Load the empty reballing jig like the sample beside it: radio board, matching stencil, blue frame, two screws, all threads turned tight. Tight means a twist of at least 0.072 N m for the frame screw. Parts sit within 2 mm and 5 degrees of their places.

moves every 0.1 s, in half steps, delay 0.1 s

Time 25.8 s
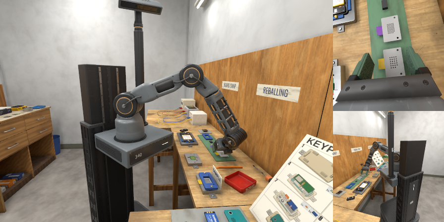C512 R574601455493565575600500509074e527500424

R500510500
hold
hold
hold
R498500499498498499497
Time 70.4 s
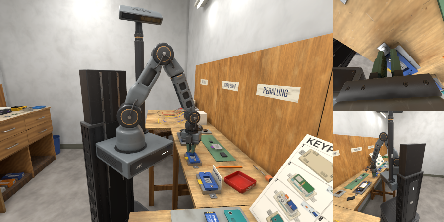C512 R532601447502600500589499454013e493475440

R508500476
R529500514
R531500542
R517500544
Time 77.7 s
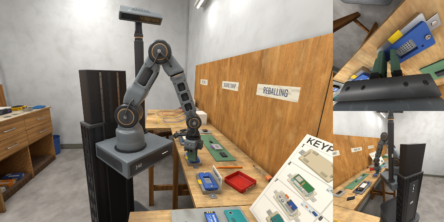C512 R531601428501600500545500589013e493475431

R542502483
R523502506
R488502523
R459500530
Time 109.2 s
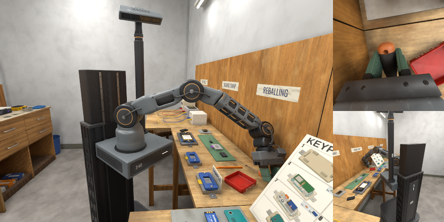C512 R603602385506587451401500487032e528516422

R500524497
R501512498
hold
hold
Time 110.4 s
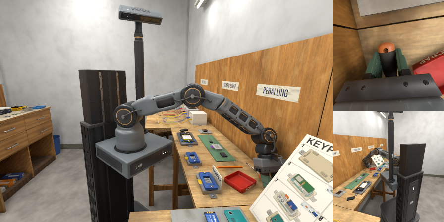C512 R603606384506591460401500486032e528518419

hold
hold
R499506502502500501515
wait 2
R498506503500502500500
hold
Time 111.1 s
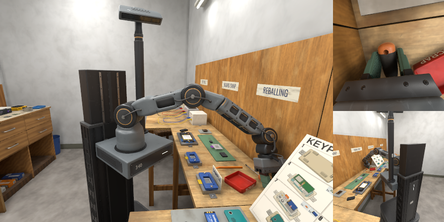C512 R604606385506591460401500486046e528519419

hold
hold
hold
R494500501500500500500
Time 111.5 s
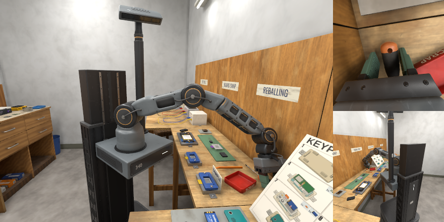C512 R604606385506591460401500487046e528519419

R494490501497500500500
R493464500493500500500
R487436501488500499500
R469418505484500498500
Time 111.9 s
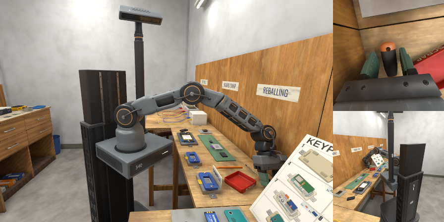C512 R602599385506589455401500487047e526513421

R442416512478500496500
R427424516475500497500
R423434518477502498500
R438450514481502499500
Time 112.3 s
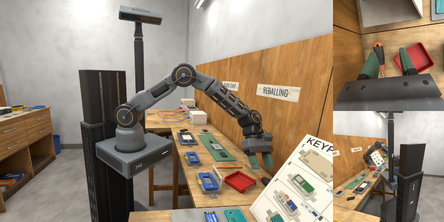C512 R589583388508581442401500487047e515494426

R459468510487500498500
R477484505493500500500
hold
hold
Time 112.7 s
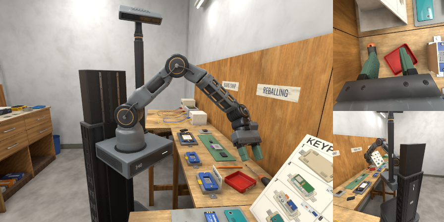C512 R583579389509577437401500487047e511489428

hold
hold
hold
hold
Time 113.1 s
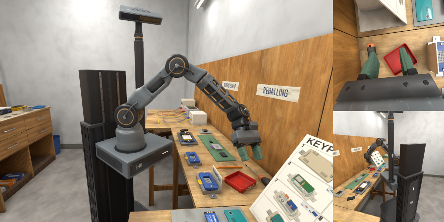C512 R583579389508577437401500487047e511489428

hold
hold
hold
hold
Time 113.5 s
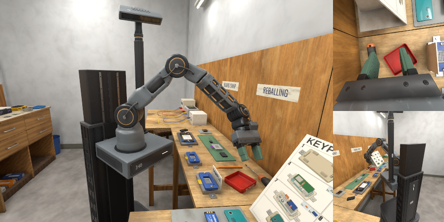C512 R583579389508577437401500487047e511489428

done
